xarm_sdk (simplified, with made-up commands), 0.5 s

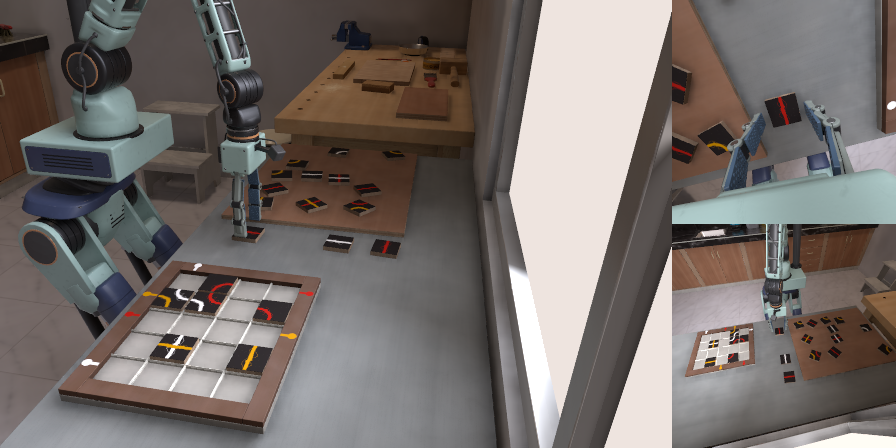R 378 -82 41, -1 0 -100, -5 -100 0, 70. Base. Camera 761 -1087 573, -17 88 -45, 98 19 2
arm.set_servo_cartesian([378.5, -82.2, 41.2, -180.0, 0.3, -2.6])
arm.set_gripper_position(433)
base.move(0.0, 0.0, 0.0)

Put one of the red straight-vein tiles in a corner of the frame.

arm.set_servo_cartesian([378.5, -80.8, 32.0, -179.9, 0.3, -3.1])
base.move(-0.1, -0.1, 0.0)
